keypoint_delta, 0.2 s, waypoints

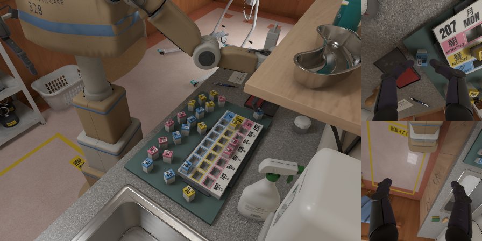R -492 366 601, 0 100 0, 94 0 -35, 126, tips 0 -74 146, 0 74 147. L 351 652 747, 0 100 1, -90 1 -44, 33, tips 0 25 146, 0 -25 147. Base. Camera 1640, 1 70 71, 100 -1 0

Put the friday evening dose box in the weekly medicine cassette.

R500500500500500500500500500 L500500501505500501496500497t500501500i500500500 B500500500
